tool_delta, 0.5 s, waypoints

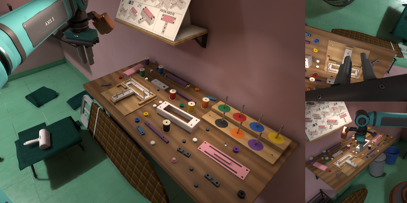R -262 347 685, -1 100 -1, -93 0 36, 21. Camera 588, -2 63 78, 100 3 0

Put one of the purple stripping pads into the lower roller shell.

R532314602501500427500
